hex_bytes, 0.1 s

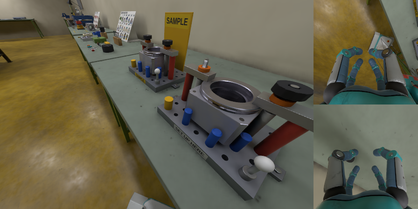R 471 133 231, 0 100 -1, -60 0 80, 50, tips 0 -32 123, 32 0 123, 0 31 123, -32 0 123. L -349 -76 278, 0 100 1, 72 0 70, 24, tips 0 19 123, 19 0 123, 0 -19 123, -19 0 124. Base. Camera 1034, 0 66 75, 100 0 0

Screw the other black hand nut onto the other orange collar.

72C79C86D8027F46649B3800800800800800800800800800800800800800800800800800800CDC800800800800800800800800800800800800800800800
